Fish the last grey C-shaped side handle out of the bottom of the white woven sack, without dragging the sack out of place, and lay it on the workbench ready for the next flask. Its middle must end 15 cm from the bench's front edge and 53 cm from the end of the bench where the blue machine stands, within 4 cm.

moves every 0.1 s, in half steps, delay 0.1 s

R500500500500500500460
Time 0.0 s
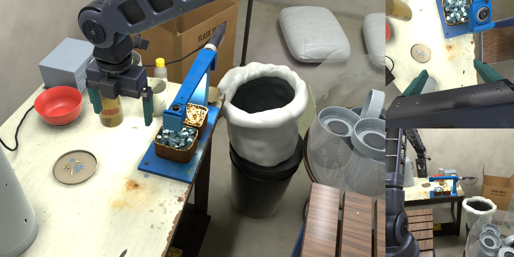C546 R466652399500600500595500470110e567534355

R505496503500500500460
R513492509500500500460
R530482520500498500500
R549472535500496500460
R571460554500494500467
R591452567500492500500
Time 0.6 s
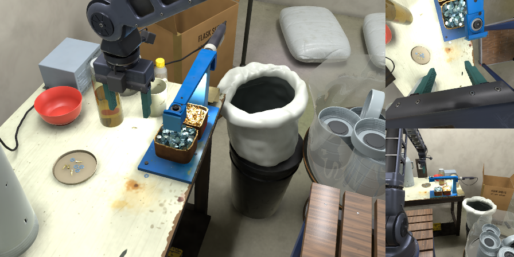C546 R470649403500600500596500471070e570532355

R605448580499492497500
R613448585499490497500
R615452590499490497500
R618456594499490497500
R616464598501490498500
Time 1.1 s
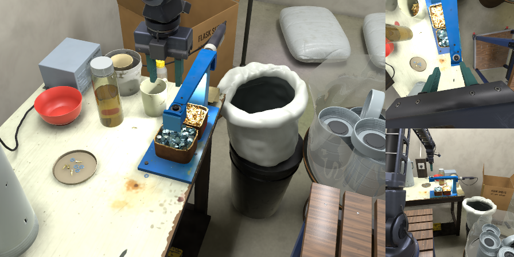C546 R491640418501600500597499477048e583525359

R617470600501490498500
R617480603501490498500
R616488607499490497500
R612500609499490497500
R609510610499490497500
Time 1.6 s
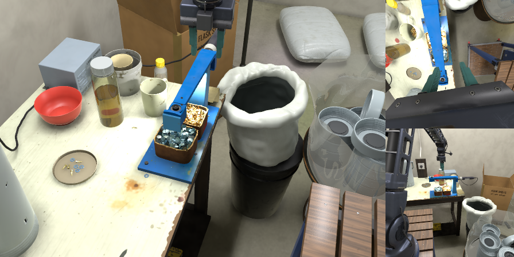C546 R511635436501600500599499483048e595520364

R606522613498490499500
R603532613500490500500
R597546615500490500500
R591556614501490498500
R583568612499490497500
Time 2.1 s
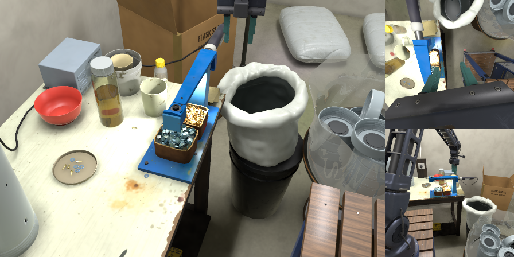C546 R533641460502600500600498490048e601522373

R578578609499490497500
R572586608501490498500e493552582
R566594605501492498500
R561602603501492498500
R558604601500492500500
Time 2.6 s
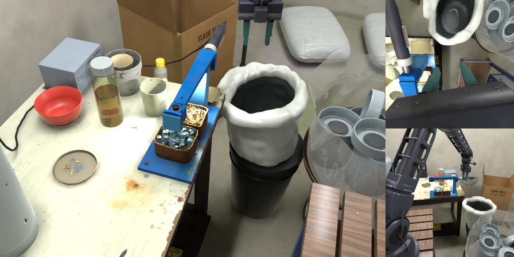C546 R548656481504600499600496497048e601530389

R558608601500492500500
R557608598500492500500
R554612594500492500500
R553614592501492498500
R552618589501492498500
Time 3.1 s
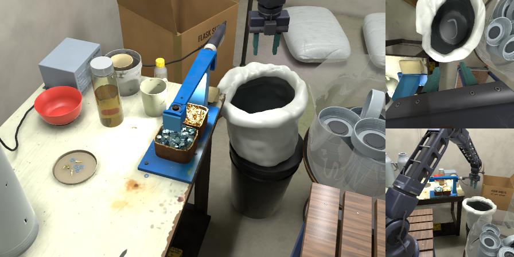C546 R558677500504600499600496502048e601545407

R550620585501492498500
R547620577500492500500
R540618566500492500500
R534606552
R525594538500494500500
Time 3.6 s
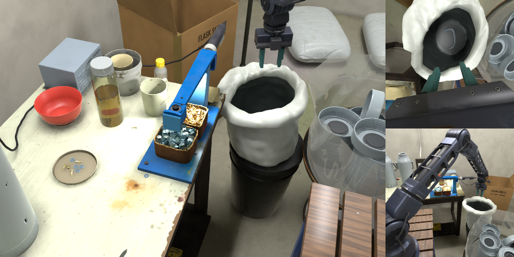C546 R568700515505600499600495508048e603563423

R517572523
R511552513
R504532505
R501516503
hold
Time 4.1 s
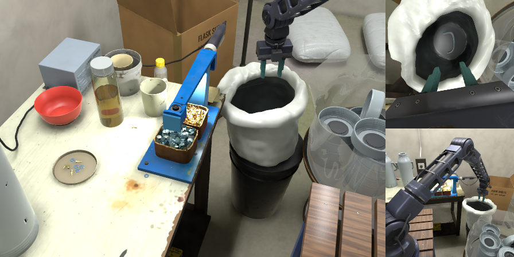C546 R570712519505600499599495510048e603574430

hold
R500500500
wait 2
R502506501
R504516502
R506536506501500498500
R509560509499502497500
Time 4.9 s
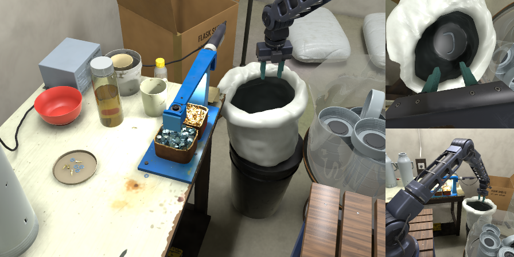C546 R571714520505600499599495510048e603575431

R511590513500504496500
R517616516498504495500
R520636517499506493500
R521644520499506493500
R521646520499506493500
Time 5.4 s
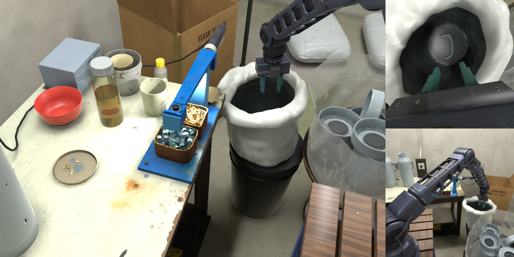C546 R574734522508600498599492507048e601588436

R521646520499504493500
R521642520499504493500
R519640519499502493500
R517634518499502493500
R516628517498502495500
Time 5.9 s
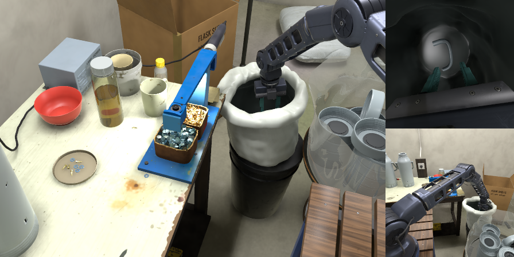C546 R577761526513599497599487505048e598613443

R514612516498502495500
R513596514
R510572512500500496500
R507552508
R503530506
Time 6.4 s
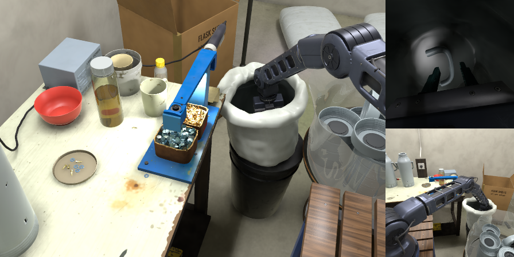C546 R580781529516599495599484504048e598637445

hold
hold
hold
R501502498
hold
hold
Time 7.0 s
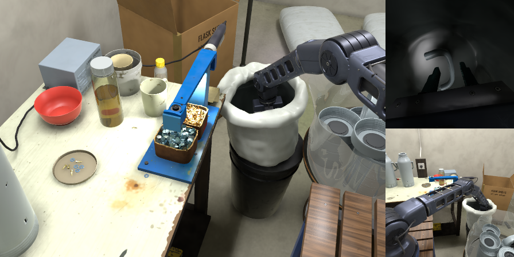C546 R580784530517598496599483504048e598641445

R500500500
R500500500
R501508498
R504518497
R506536497500502500500
R511550497
R512558495
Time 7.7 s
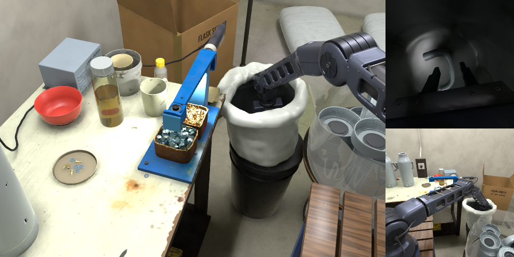C546 R581787529517598495599483504048e598643445

R512556495
R510546494
R506530497
R504518497
hold
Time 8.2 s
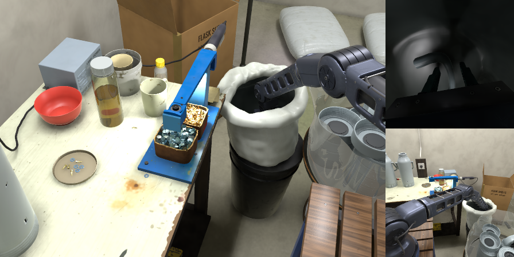C546 R583796529517598495599483503048e600652444

hold
hold
R500500500500500500460
R500500500500500500460
R500500500500500500460
R500500500500500500460
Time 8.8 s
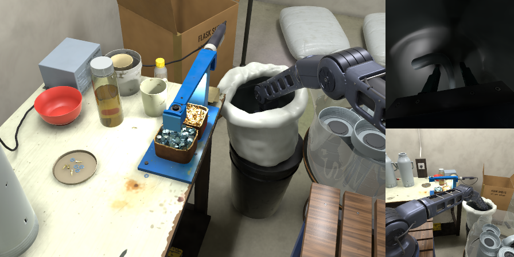C546 R583797528517598495599483503048e600653444

hold
hold
hold
R500494500
R497486501
R495466502
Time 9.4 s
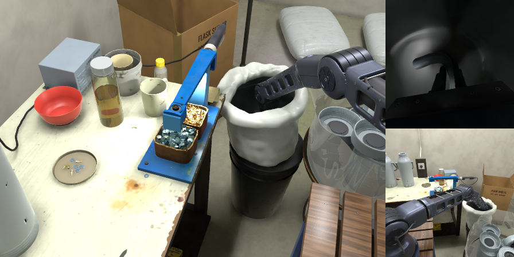C546 R583797528517599496599483503018e600653444

R490442502
R487414500
R482390495501500503500
R480372491
R478360486
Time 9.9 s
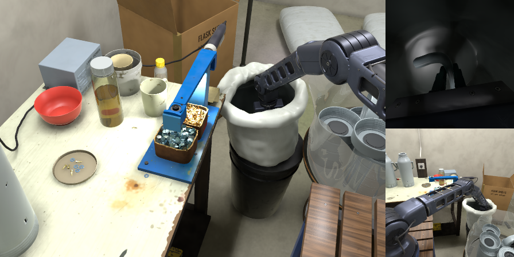C546 R581784528516599496599484503018e598641445

R479356484501500503500
R479354484
R479354484
R479356484499500502500
R480356483498500504500
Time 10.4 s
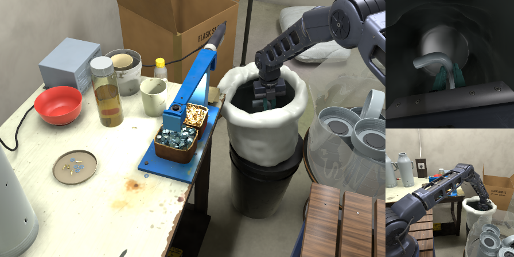C546 R576756526515599497599485503017e596614442

R480356483
R482362483
R481372485501500503500
R484392487
R488410489
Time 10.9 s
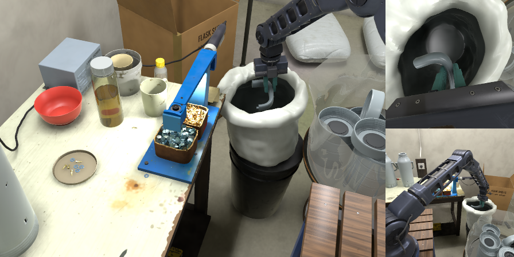C546 R573729523513599497599487503017e597591436

R490432493
R494452494
R496470495
hold
hold
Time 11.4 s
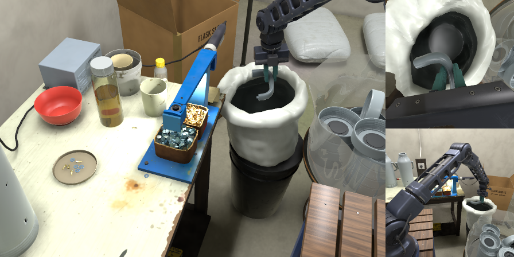C546 R571718521512599497599488503017e598581432

hold
hold
R498490499
R497478494
R490458476
R483444455
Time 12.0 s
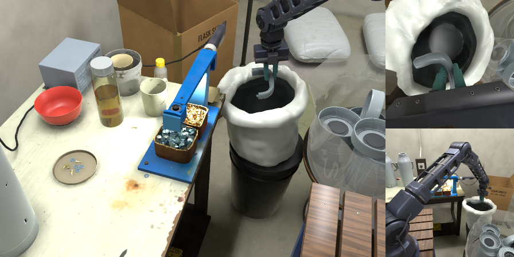C546 R571716521512599497599488503017e598580431

R476438422499502502500
R469436395
R464446372
R463452360
R462462353498502499500
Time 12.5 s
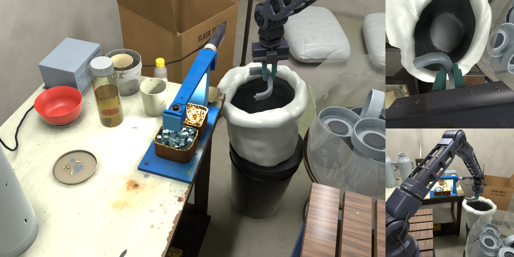C546 R566705504511599497599489502017e596565421

R463468352
R463474352
R464476350500502500500
R463478352500502500500
R462478349
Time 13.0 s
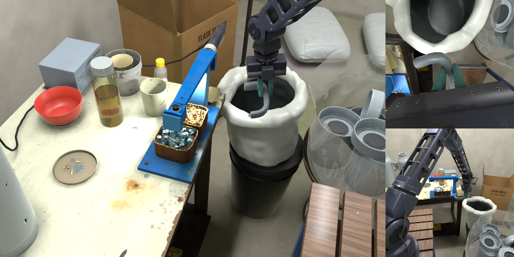C546 R558699475512599497599488501017e592549405

R461478351498502499500
R460478350498504499500
R459480351
R456480352
R456480352499502502500
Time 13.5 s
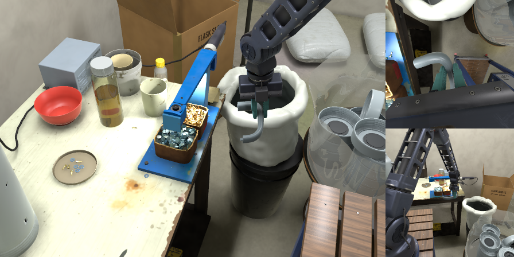C546 R550695446512599497599488499017e588537389

R456480352499504502500e481460413
R456482352e482462414
R453482353498504499500
R451482354498504499500
R449482353
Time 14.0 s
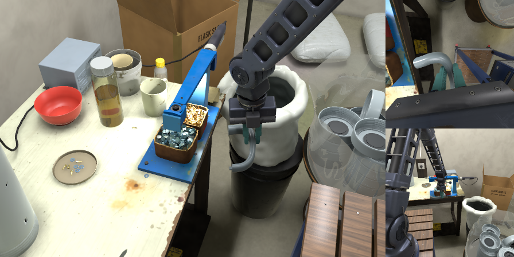C546 R542692418511599496599489497017e584530372

R445482356497504501500
R439482359499504502500
R426486366
R413486374500504500500
R395490390498504499500
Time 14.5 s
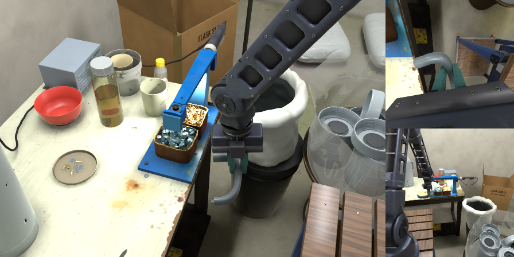C546 R530688390511599495599489495017e581525357

R380494410
R365500440499504502500
R355504466
R351508496
R348510517500502500500
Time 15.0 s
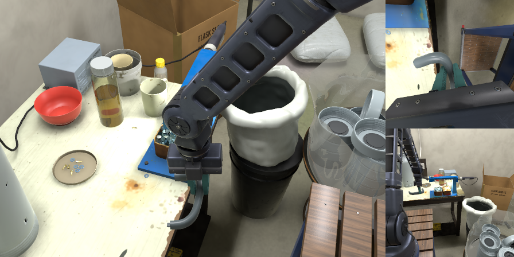C546 R506688376511599495599489492017e571529349

R351518530
R358530533500502500500
R375554531
R397576527
R429592519
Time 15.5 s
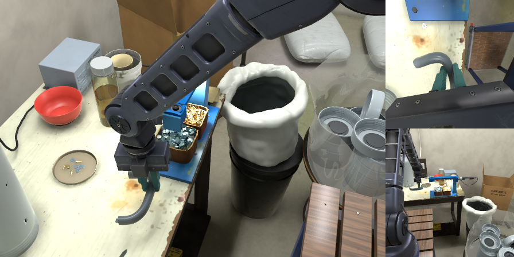C546 R478693381511599494599488491017e555544352

R458594512
R479584505
R492568502
R497550501
R500536500
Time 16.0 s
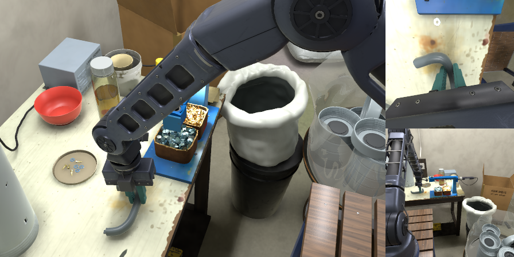C546 R471708383511599494599489491017e544558356

R500520500
hold
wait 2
R503508499499500497531
hold
hold
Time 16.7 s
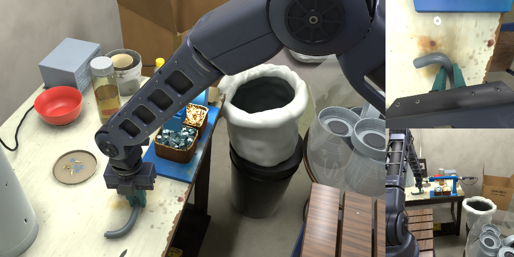C546 R471712384509599495599490491017e543560357

hold
hold
hold
R500498500
R499490502
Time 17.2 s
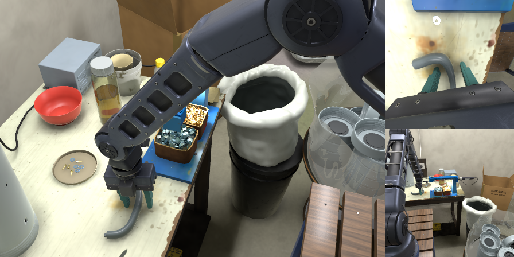C546 R471713383510599494599489491048e542561357

R497474501
R496452503
R494430503
R494408503
R495398502
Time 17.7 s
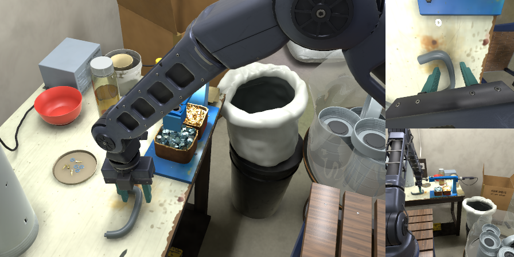C546 R470708384510599494599489491048e544558356

R497396501
R500406500
R500420500
R500440500
R500458500
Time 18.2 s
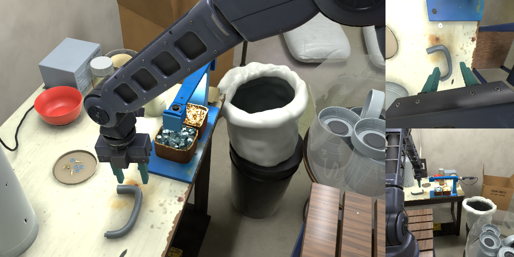C546 R470689384510599494599489491048e551548353

R500474500
hold
hold
hold
hold
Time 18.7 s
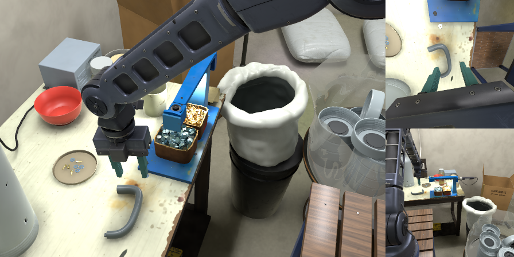C546 R470683384510599494599489491048e554545353

hold
hold
hold
hold
hold
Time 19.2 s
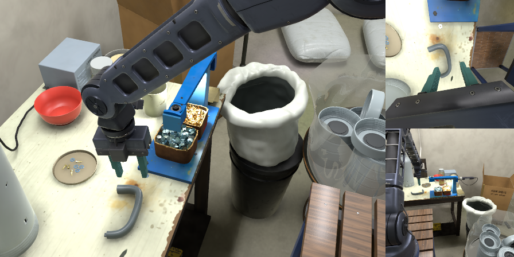C546 R470683384510599494599489491048e554545353

hold
hold
hold
hold
hold
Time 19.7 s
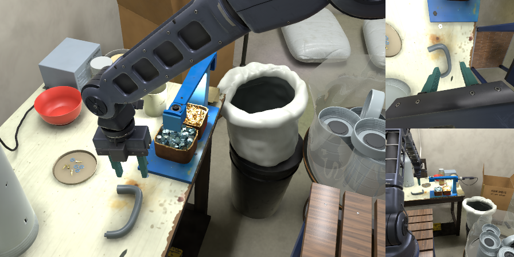C546 R470683384510599494599489491048e554545353

done
